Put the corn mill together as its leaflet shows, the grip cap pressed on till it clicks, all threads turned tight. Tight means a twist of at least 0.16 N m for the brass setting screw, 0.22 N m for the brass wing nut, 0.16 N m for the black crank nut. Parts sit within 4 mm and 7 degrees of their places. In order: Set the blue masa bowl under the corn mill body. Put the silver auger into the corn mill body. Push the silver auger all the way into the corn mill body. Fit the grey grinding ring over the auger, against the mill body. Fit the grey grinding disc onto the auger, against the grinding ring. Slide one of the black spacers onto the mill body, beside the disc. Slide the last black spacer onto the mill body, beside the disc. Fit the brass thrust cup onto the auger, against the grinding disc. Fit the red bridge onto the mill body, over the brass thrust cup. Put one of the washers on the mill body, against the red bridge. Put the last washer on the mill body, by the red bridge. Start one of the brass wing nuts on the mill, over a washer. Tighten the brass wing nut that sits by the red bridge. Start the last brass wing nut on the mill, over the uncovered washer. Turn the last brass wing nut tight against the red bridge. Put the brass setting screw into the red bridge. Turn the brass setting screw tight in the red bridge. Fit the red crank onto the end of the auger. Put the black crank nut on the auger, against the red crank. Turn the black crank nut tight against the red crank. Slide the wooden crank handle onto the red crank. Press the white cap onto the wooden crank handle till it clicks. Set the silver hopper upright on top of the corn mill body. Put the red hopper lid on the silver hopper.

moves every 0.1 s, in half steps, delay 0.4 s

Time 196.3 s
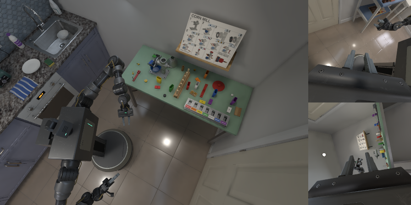C568 R411840232573475564511596526034e316821154 L430806322497571430405476480028e412758432

R503500503 B565501527
R501500503 L501500503 B569501529
B571502531
B573502533
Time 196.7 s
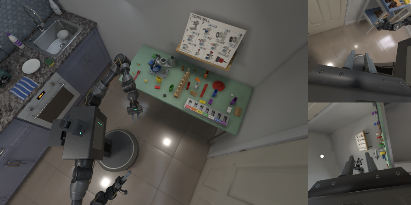C568 R437840237569475568509596526034e345821153 L450806328502571430406476474028e424758436

B576502534
B576502534
B577502536
B576502536
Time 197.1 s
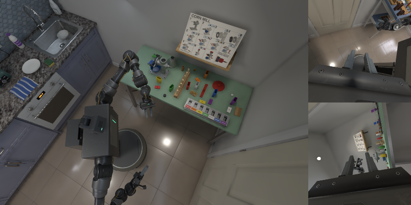C568 R471840248562475574506596527034e385821155 L476806340508571430409476465028e440758444

B575502534
B571502534
B568502532
B564502531
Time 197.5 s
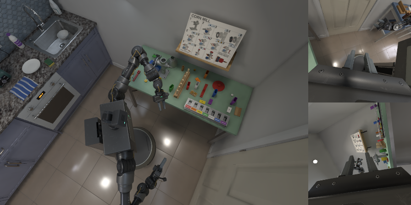C568 R507840262554475580503596528034e431821161 L502806354515571431413476456028e456758454

B561501529
B556501526
B550501523
B544501522
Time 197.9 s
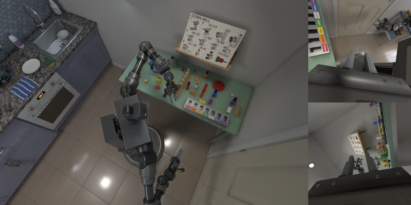C568 R539840280546475585501596528034e474821172 L526806371522571433418476448028e470758466

B536501517
B529500514
B522500510
L497498497 B515500507
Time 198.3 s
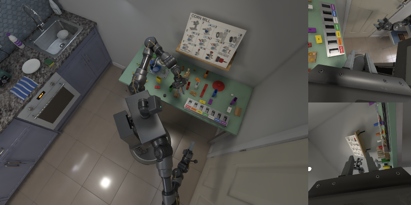C568 R563840295540475588499596528034e507821183 L543806385526571435422476442028e480758476

hold
hold
hold
hold
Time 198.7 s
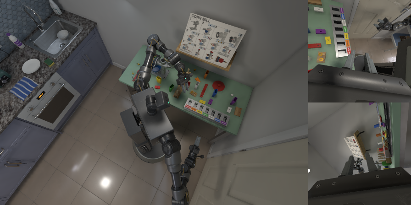C568 R574840303537475590498596528034e525821190 L551806392529571436424476440028e486758482

hold
hold
R500500500
hold
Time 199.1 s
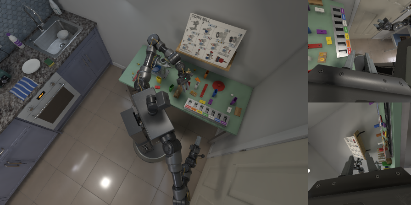C568 R574840303536475590498596528034e527821191 L551806392529571436424476440028e487758482

hold
hold
hold
hold
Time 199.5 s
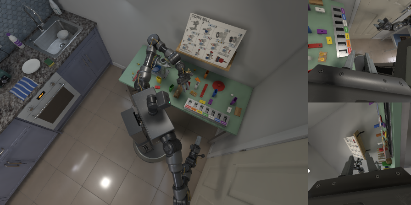C568 R575840304536475590498596528034e527821191 L551806392529571436424476439028e486758482

hold
hold
hold
hold
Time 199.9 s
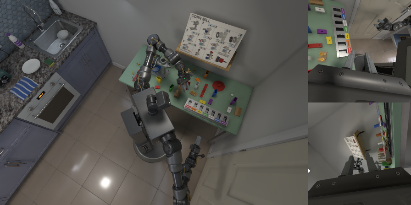C568 R575840304536475590498596528034e527821191 L551806392529571436424476439028e486758482

hold
hold
hold
hold
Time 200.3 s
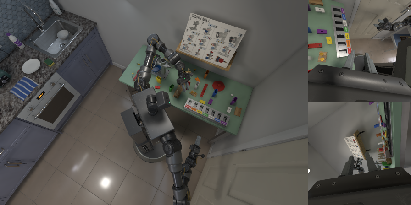C568 R575840304536475590498596528034e527821191 L551806392529571436424476439028e486758482

hold
L503518511507492504500
L507538523512486508500
L509548530515482511500
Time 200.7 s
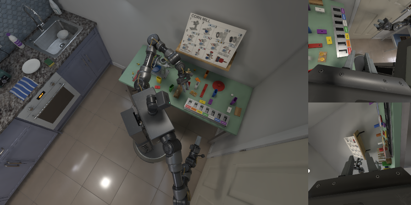C568 R575840304536475590498596528034e527821191 L551806392529571436424476439028e486758482

L509548530515482511500
L509540530515482511500
L512534529512482508500
L514528530511482506500
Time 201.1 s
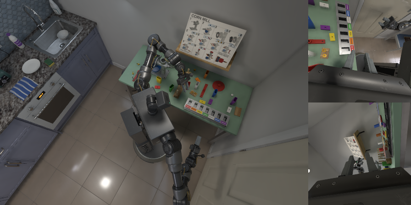C568 R575840303536475590498596528034e527821191 L552811395530575442429477434028e488757482

L515530532513480506500
L520536542515474507500
L526542550517468507500e523492488
L528544555515462507500e523494488
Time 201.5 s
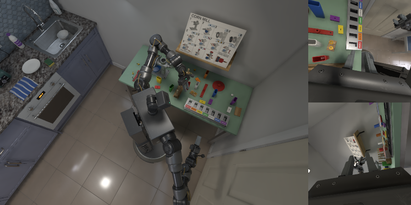C568 R575840303536475590498596528034e527821191 L554819401532582453440479423028e491757481

L530538556515460507500
L528536555513460504500
L527534553511460504500
L527532553510460501500
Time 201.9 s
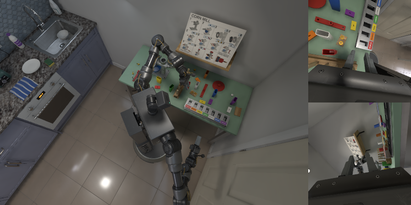C568 R575840304536475590498596528034e527821191 L559826410535588468457485411028e494757479

L527530553510460501500
L528528551508460501500
L526526550509460499503
L524526550509460499500
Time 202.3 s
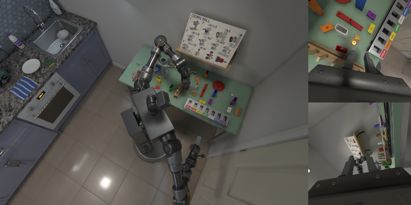C568 R575840304536475590498596528034e527821191 L565834421538591486484491402028e499757477

L524526548507460498506
L524524548507458498500e531504483
L524524550508458496503e528502484
L523522547508460496500
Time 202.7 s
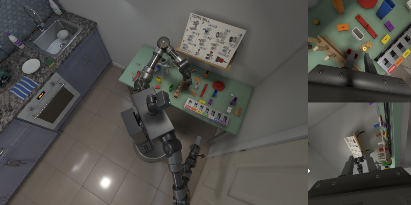C568 R575840304536475590498596528034e527821191 L570839430540592500508496400028e504758475

L523522547506460496500
L521520547506460496500
L520522549506460496500
L519522546506460496500e533506475
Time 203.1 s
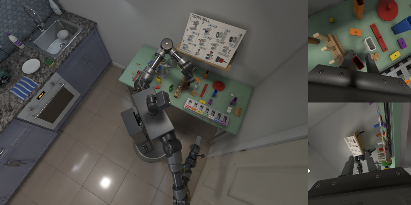C568 R575840304536475590498596528034e527821191 L575844441539590518540501408037e510760472

L519520544506460496503e535494469
L519518544508460494500e538496466
L519518544508460494500e537510470
L517522545508460496500e536522472
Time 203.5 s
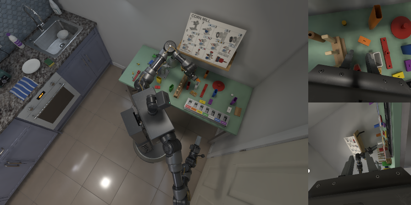C568 R575840304536475590498596528034e527821191 L580849451534589531564503423037e516762468

L517520545506460496500e534524473
L515520545508462494500
L516520543510462495500
L514520542510460495500
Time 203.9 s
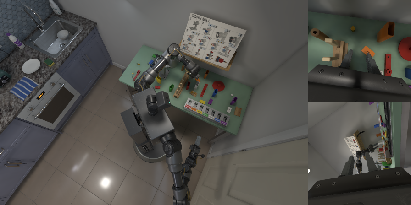C568 R575840303536475590498596528034e527821191 L583852459528586543581503441040e523763462

L513520544510460495500
L512522546510460495500
L512526546512464495500
L513540557509472497500
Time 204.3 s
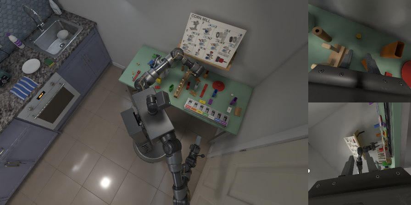C568 R575840304536475590498596528034e527821191 L586857468517583553594503466040e530768456

L511552563507484498500
L506540546
L501516521
L501500503500500500500
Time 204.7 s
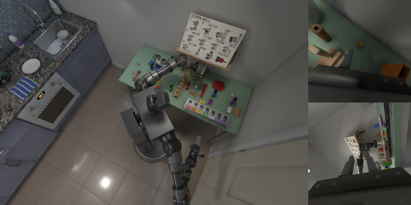C568 R575840304536475590498596528034e527821191 L590862478502578563600500496040e538777448

hold
hold
hold
hold
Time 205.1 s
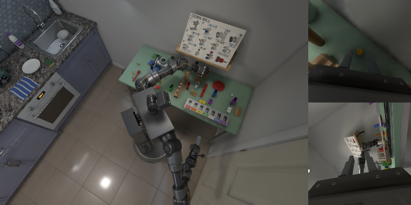C568 R575840304536475590498596528034e527821191 L591869486499576564600500501040e540785445

hold
L497500501
hold
hold
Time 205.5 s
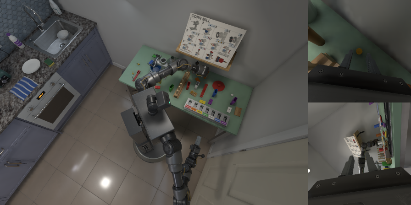C568 R575840304536475590498596528034e527821191 L591869486499576564600500501040e540785445

hold
hold
hold
L500500500
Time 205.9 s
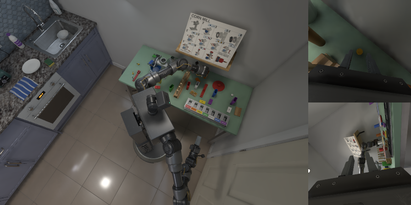C568 R575840303536475590498596528034e527821191 L591869486499576564600500501040e540785445

hold
hold
hold
hold
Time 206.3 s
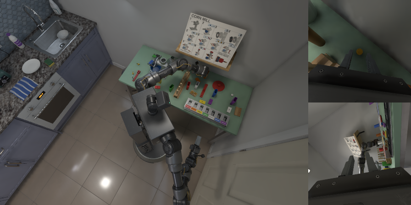C568 R575840304536475590498596528034e527821191 L591869486499576564600500501040e540785445

hold
hold
hold
hold
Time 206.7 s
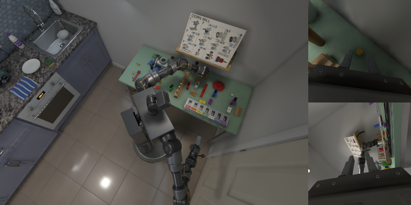C568 R575840304536475590498596528034e527821191 L591869486499576564600500501040e540785445

hold
hold
L500516513
L498532525
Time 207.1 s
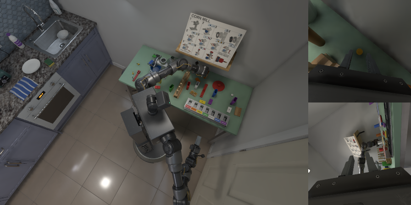C568 R575840304536475590498596528034e527821191 L591869486499576564600500501040e540785445

L497530522498500499500
L500514513
hold
hold
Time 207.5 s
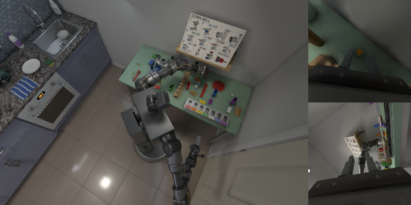C568 R575840303536475590498596528034e527821191 L591871488499576564600500501040e540786445

hold
L500500500500500500460
hold
hold
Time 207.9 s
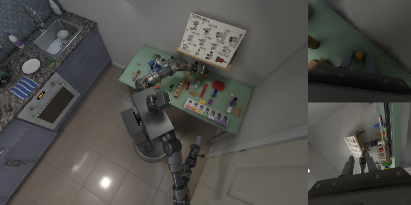C568 R575840304536475590498596528034e527821191 L591874490499577564600500501040e540789445

hold
hold
hold
L500490500
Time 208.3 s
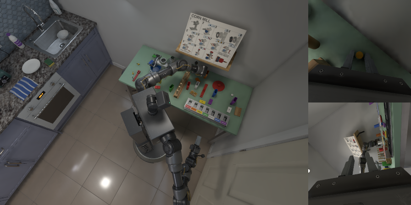C568 R575840304536475590498596528034e527821191 L591874490499577564600500501032e540789445

L500472500
L500464500
hold
hold
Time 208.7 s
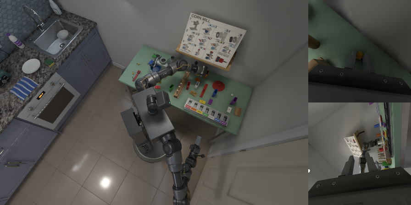C568 R575840304536475590498596528034e527821191 L591874490499577564600500501021e540789445

hold
L500500500
hold
hold
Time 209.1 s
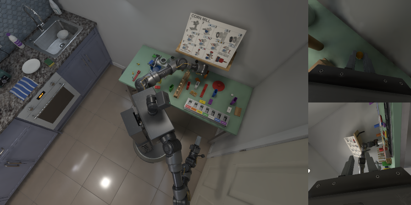C568 R575840303536475590498596528034e527821191 L591869490499577564600500501021e539786446

hold
hold
hold
L502494486501502496500
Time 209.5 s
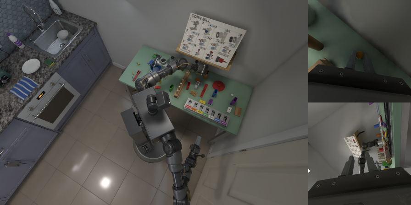C568 R575840304536475590498596528034e527821191 L591869490499577564600500501021e539786446

L505488470502504492500
L507480452504508489500
L506474443503508484500
L501462437502510480500
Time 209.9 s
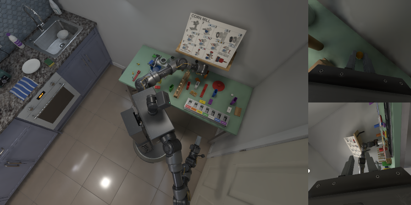C568 R575840304536475590498596528034e527821191 L591869490499577564600500501021e539786446

L494448439502512475500e474442527
L480438445498514474500e466428533
L467430454497512472500e460416531
L454428460492506472500e455414530
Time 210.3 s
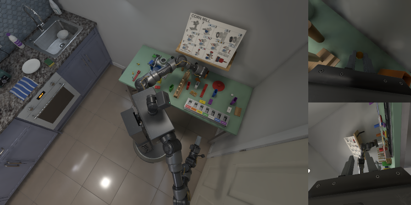C568 R575840303536475590498596528034e527821191 L592864480510575565599490496021e537781449

L447432462490504472500e452414524
L439438468489508475500e443420528
L433442472488514479500e429434538
L437440480484514484500
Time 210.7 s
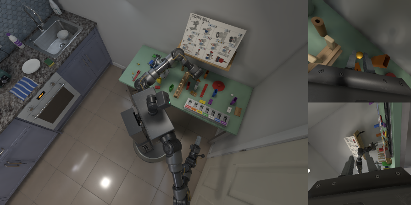C568 R575840304536475590498596528034e527821191 L587851469530572563595471487021e531767455

L450440486483514488500
L473460491
L490484497496504499500
hold
